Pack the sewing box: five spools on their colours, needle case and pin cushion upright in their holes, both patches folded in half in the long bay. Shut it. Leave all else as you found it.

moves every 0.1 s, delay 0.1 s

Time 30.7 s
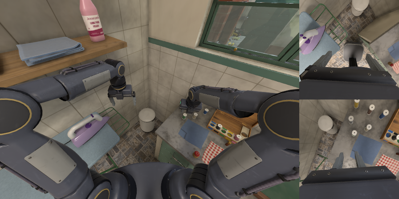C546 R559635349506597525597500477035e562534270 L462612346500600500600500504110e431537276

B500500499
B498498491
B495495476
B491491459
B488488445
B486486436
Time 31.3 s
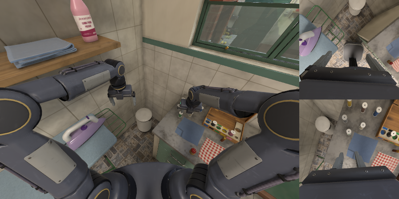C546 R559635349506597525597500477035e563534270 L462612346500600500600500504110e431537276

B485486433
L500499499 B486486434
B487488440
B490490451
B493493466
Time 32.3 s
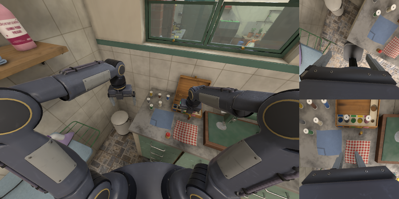C546 R559635350506597525597500477035e563534270 L462612346500600500600500504110e432537276

B498482440
B498480434
B498480434
B498481437
B498484448
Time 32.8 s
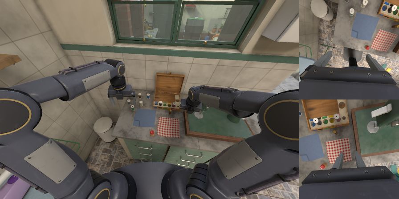C546 R559635349506597525597500477035e563534270 L462612346500600500600500504110e431537276

B499489462
B500493477
hold
hold
hold
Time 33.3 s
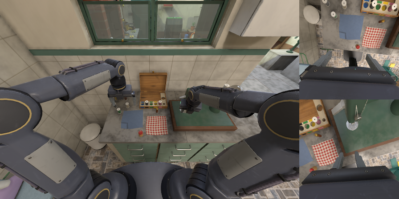C546 R559635349505597525597500478035e562534270 L462612346500600500600500504110e430537276

hold
hold
L496504506501500500460
L491509514503500500460
L486516524505500500460
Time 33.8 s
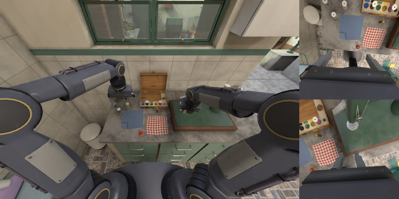C546 R559635350506597525597500477035e562534271 L461613347500600500600500504110e431537277

L482521532506501500500
L479525538507501500460
L478525538508501500460
L477525539509500501473
L477525539508500501500
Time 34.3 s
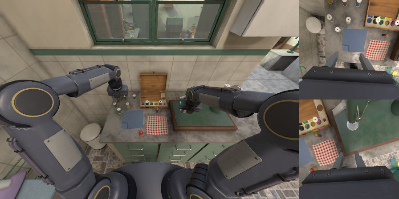C546 R559635349506597525597500477035e562534270 L452624365500599511600500503060e431541287

L477525540508501500500
L478525540508501500500
L478525540508500500500
L477526540509500500500
L478525540509501500500
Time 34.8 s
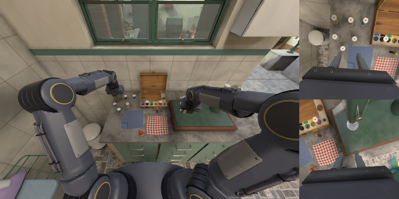C546 R559635349506597525597500477035e563534270 L439639387499597525600500502047e430551301

L478525540508501500500
L478524540508501500500
L478524539508501500500
L478525539509500500500
L479525539509500500500
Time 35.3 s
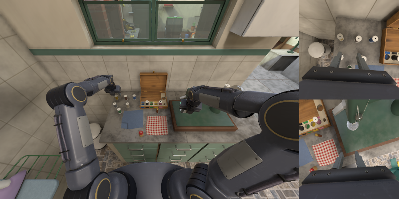C546 R559635349506597525597500477035e563534270 L427653409500592538600500500047e425566315

L480524538508500500500
L482522533507501500500
L489519521
L496516508503500500500
L499508502
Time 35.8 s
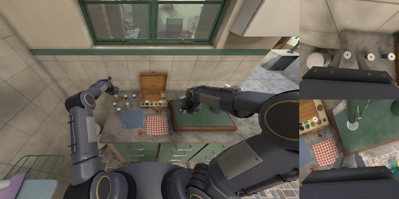C546 R559635349506597525597500477035e563534270 L417666427500587549600500499047e422586325

hold
L501499499500500500500
hold
hold
hold
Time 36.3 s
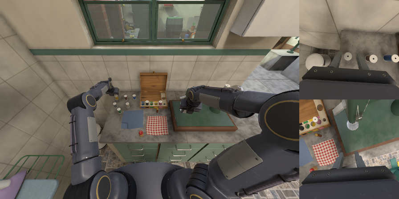C546 R559635349506597525597500477035e563534270 L417668428500587550600500500047e422588325

hold
hold
L501498499
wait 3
L499504500
L498509501
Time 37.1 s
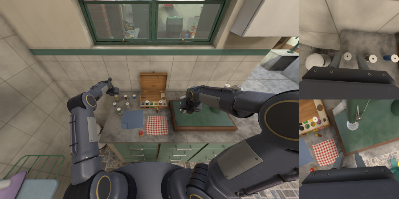C546 R559635349506597525597500477035e563534270 L417668428500587550600500500047e422588325

L498513501
L498513500
L499512499
L500509499
L501505499
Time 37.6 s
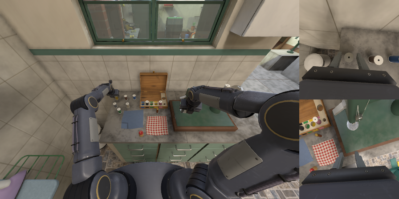C546 R559635349506597525597500477035e563534270 L416675428500587550600500500047e422593327

L500501499
hold
L500499499500500500460
L500499499500500500460
L500499499500500500460
L500499499500500500460
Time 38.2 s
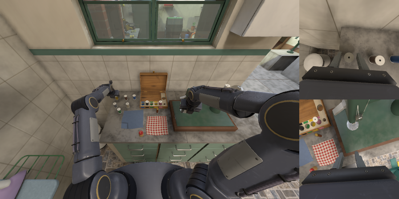C546 R559635349506597525597500477035e563534270 L416676428500587550600500500043e422594327

L501499499500500500470
hold
hold
hold
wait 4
L500490498
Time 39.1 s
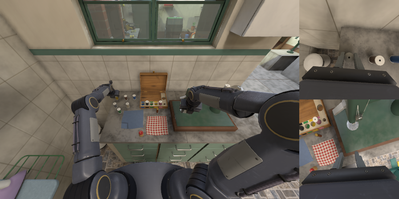C546 R559635349506597525597500477035e563534270 L416676428500587550600500500028e422594327

L501480498
L505471498500501500500
L512469496500504500500
L526476494500508500500
L539486491500511500500
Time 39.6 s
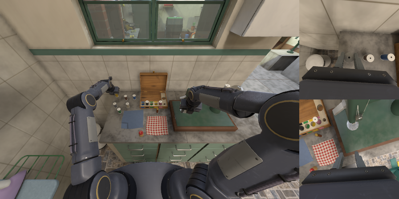C546 R559635349506597525597500477035e563534270 L420664428502586550600500496028e422587325

L547493489500514500500
L552494488500516500500
L552496488500516500500
L553496488500516500500
L553496488500515500500
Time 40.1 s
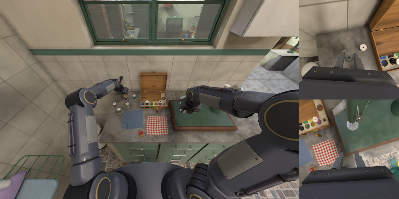C546 R559635349506597525597500477035e563534270 L446661422515587548595500469028e426579323

L552496488500515500500
L553496487500516499500
L551497487500516499500
L551497487500516500500
L550496488500515500500
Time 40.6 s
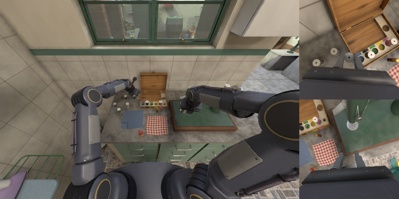C546 R559635349506597525597500477035e563534270 L475660416529587541582500443028e433577324

L551496488500515500500
L551497487500515500500
L551496487500516500500
L549496487500515499500
L544498488500513499500
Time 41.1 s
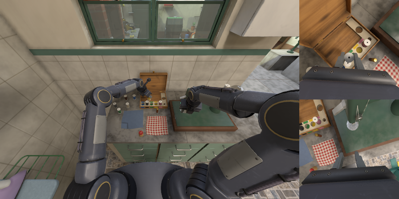C546 R559635349506597525597500477035e563534270 L502658410539587531562500421028e443580327

L534502491501510500500
L521508494500507500500
L510511497
L502508498500501499500
hold
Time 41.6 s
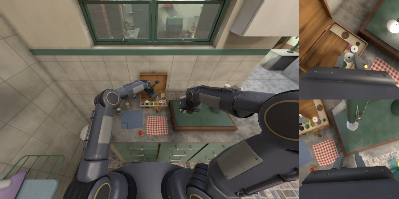C546 R559635349506597525597500477035e562534270 L516662407543587525551500414028e450585329

L499499499
hold
L500499499
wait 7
L499499499
L498499499
hold
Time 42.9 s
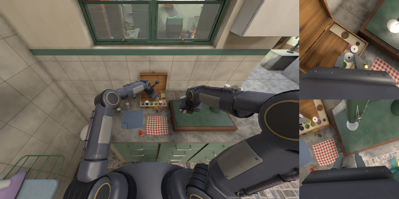C546 R559635349506597525597500477035e563534270 L516662407543586525550500414028e450586329

hold
hold
L500506498500500501500
L500513497
L500515498
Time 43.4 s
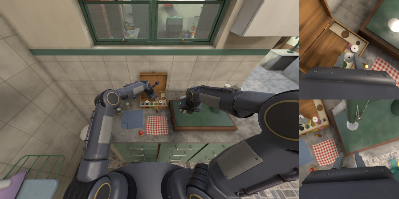C546 R559635349506597525597500477035e563534270 L515664407543587525550500414028e450586329

L499514499
L499513499
L499512499501500500500
L499511499
L499511498
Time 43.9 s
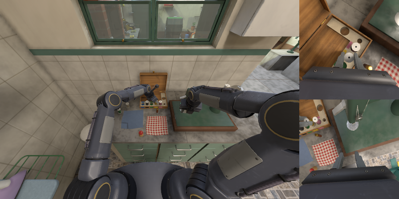C546 R559635349506597525597500477035e563534270 L515672406543587526550501414028e450590331

L499507498
hold
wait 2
L500499500500500500510
L500499500500500500507
hold
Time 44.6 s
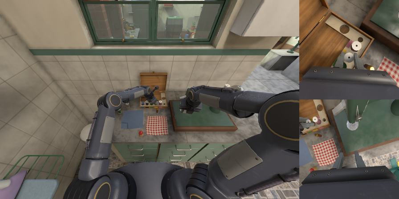C546 R559635349506597525597500477035e563534270 L515674406543587526550501414028e451592331

hold
hold
L499499498
L499494498
L499484499e496496499
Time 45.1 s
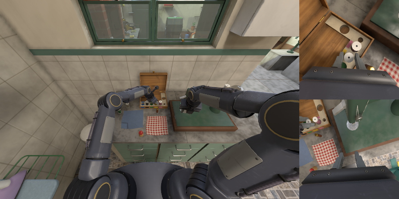C546 R559635349506597525597500477035e563534270 L515674406543587525550501414035e451592331

L498474500500499500500e495490497
L494467501e496485495
L485469505500496500512
L471482512500492500500
L459495517500489500500
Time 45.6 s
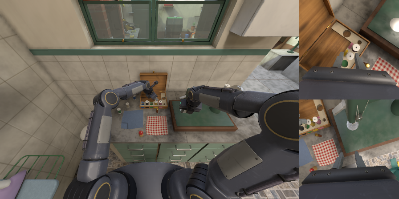C546 R559635349506597525597500477035e562534270 L512661408542587527553501415035e448585329

L452501520500487499500
L449504520500487499500
L448504521500486500500
L449504522501486501500
L448504522501486500500
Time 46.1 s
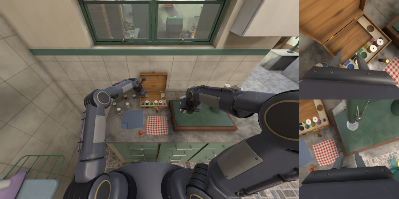C546 R559635349506597525597500477035e563534270 L487662419535587536571500430047e439586328

L451505519500487500500
L455505518500488500500
L466507513500491500500
L480511507500495500500
L493511502500498500500
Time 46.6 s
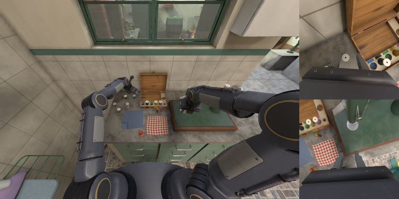C546 R559635349506597525597500477035e563534270 L463665429526587543585500448047e433592330

L498505500
hold
hold
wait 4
L501499499
hold
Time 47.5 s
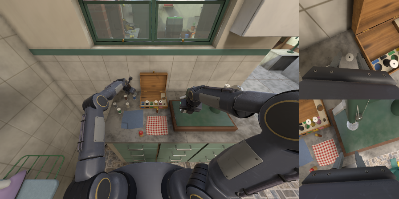C546 R559635349506597525597500477035e563534270 L461668430525587543586500449047e433594330

hold
hold
L501504498
L501509497
L501513497
L500514498
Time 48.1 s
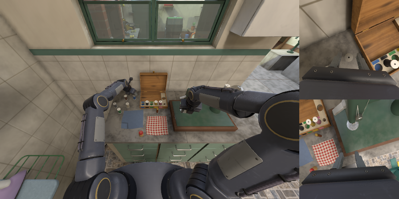C546 R559635349506597525597500477035e563534270 L461670430525587543586500449047e433595331

L500513498
L500510498
L500505499
L500501499
hold
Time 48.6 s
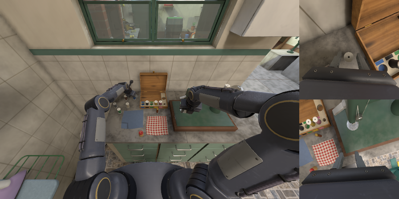C546 R559635349506597525597500477035e563534270 L461676429525587543586500449047e433598331

L500498499501500500460
L500498499501500500460
L500499499500500500460
hold
hold
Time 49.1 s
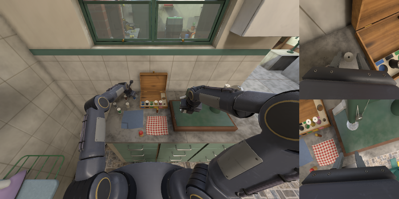C546 R559635349506597525597500477035e563534270 L461676429525586544586500449047e433598331

hold
hold
L500499498500500500467
hold
hold
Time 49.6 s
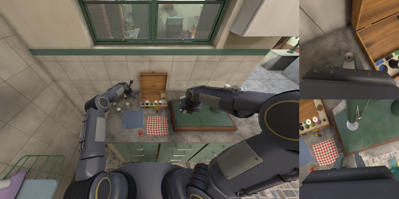C546 R559635349506597525597500477035e563534270 L461676429525587543586500449028e433598331

hold
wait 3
L500490499
L500480499
L503470496500502500500
L507467491500504500500
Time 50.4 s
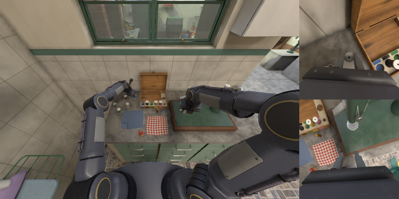C546 R559635349506597525597500477035e563534270 L462671429525587543586500449028e433596331

L514473485500509500500
L521484479500513500500
L525491474500516500500
L526492472500518500500
L527492471500518500500
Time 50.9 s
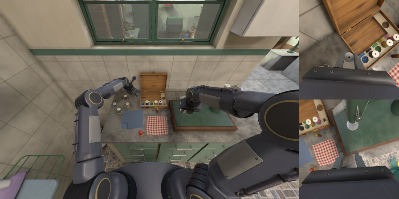C546 R559635349506597525597500477035e563534270 L471661419534587537573501432028e430585327

L527493472500517500500
L523495476500515500500
L517499481500512500500
L510505488500508499500
L505511494
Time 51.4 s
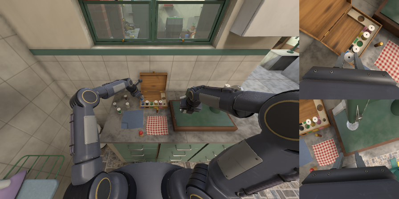C546 R559635349506597525597500477035e563534270 L483659407542587527552501415028e428581324

L502509497500501500500
hold
hold
hold
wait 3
L500506499500500499500
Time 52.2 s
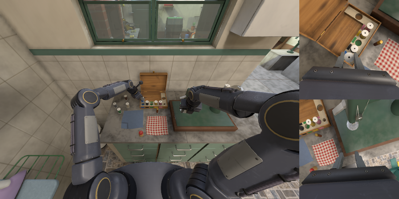C546 R559635349506597525597500477035e563534270 L484662406543587526550501414028e428582325

L500512498
L500515498499500499500
L500513499
L500513499
L500512499
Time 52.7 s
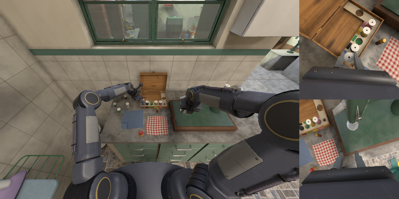C546 R559635349506597525597500477035e563534270 L484669406544586525550499413028e428586326

L500512499
L500511499
L499507499
L499501499
hold
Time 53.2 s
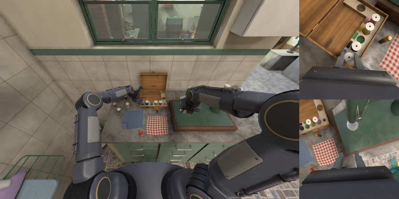C546 R559635349506597525597500477035e563534270 L484674406544586525550499414028e428589328

hold
L500499499501501500510
L500499499501501500507
L500499499500500500500
hold
hold
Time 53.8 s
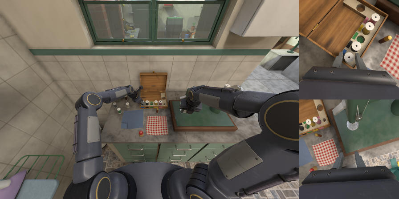C546 R559635349506597525597500477035e563534270 L484674406544586525550500413035e428589328

hold
L500495499
L500487499
L496480497500499500500
L488475495500497501500
L477480491499493502512
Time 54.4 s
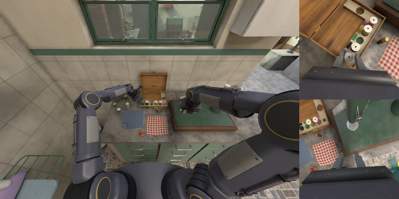C546 R559635349506597525597500477035e563534270 L484669406544586525550500414035e427586326

L465488487498490502500
L457497483498488503500
L453500482498487503500e479482482
L453501481497487503500
L451501481497486503500
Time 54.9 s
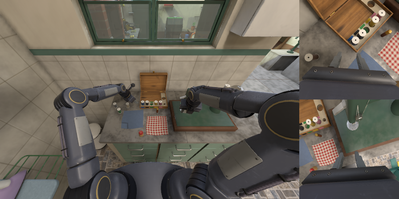C546 R559635349506597525597500477035e563534270 L465664399535589530565500424047e419574318

L453500482497486502500
L453500481497487502500
L457501483497488502500
L463502485497489502500
L473505489498492502500
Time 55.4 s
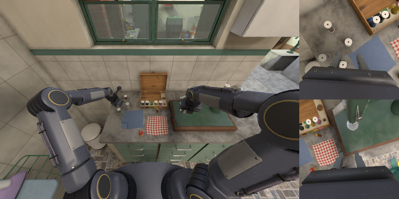C546 R559635349506597525597500477035e563534270 L440665390523592533582499443047e411566308

L486510494499496501500
L495510497
L499505498
hold
hold
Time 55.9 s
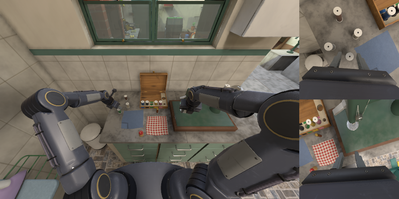C546 R559635349506597525597500477035e563534270 L432669387519593532586499450047e410566307

hold
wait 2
L502507498
L503514497500500501500
L502517497
L501515498
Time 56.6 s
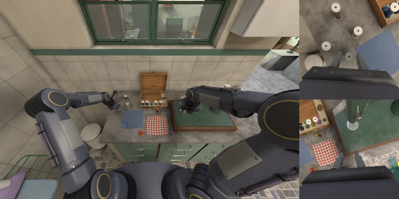C546 R559635349506597525597500477035e563534270 L433673386519593532586500450047e410568308

L499510498
hold
hold
L501498499500500500460
L501499499500500500460
L500499500500500500460
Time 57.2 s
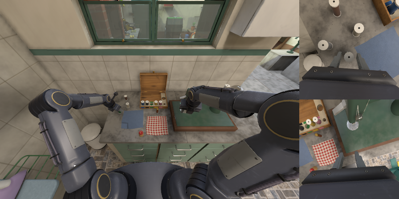C546 R559635349506597525597500477035e563534270 L433677386519593532586500450047e410570310

hold
L500499499500500500467
hold
hold
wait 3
L501491499
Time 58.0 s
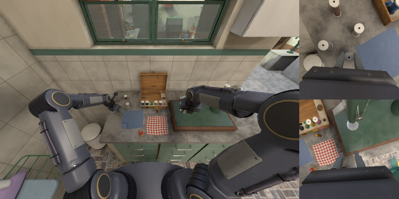C546 R559635349506597525597500477035e563534270 L432677386519593532586500450028e410570310

L501481499
L505472500500501500500
L511468502500502500500
L524474506500505500500
L536485509500507500500
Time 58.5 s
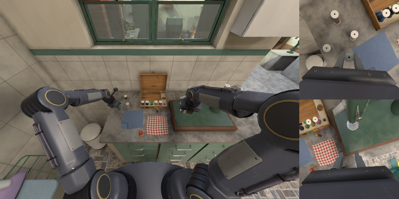C546 R559635349506597525597500477035e563534270 L436665387519593532585500448028e412564306

L544493512500509500500
L548494513500510500500
L550495513500510500500
L550495513501510500500
L550495513501510499500
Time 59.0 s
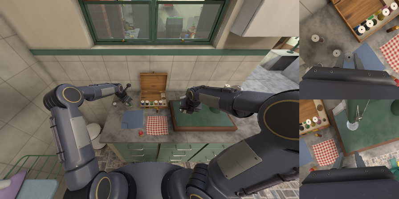C546 R559635349506597525597500477035e563534270 L461661394524593528575500434028e421566313

L548495512501510499500
L548496512501510500500
L549495512500510500500
L549495512500510500500
L547496512501510500500
